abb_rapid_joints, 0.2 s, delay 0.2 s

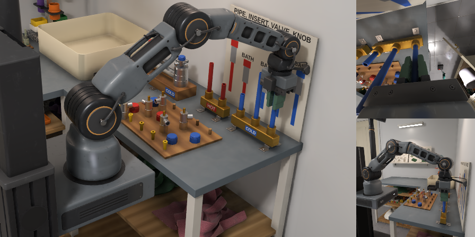R joints 9 48 66 0 67 -9, 634 -85 912, 1 0 -100, 1 -100 0, 14. Torso joints 450. Base. Camera -546 -1057 1667, 56 67 -48, 79 -62 5
MoveAbsJ [8.5,47.6,65.6,0.4,66.5,-9.0], vmax, fine, tool0;
g_MoveTo 13.8;
Set_torso [450.4];
Set_base [0.0,0.0,0.0];

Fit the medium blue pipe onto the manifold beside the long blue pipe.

MoveAbsJ [8.5,48.9,66.6,0.4,64.2,-9.0], vmax, fine, tool0;
g_MoveTo 0.0;
Set_base [-0.1,0.0,0.0];
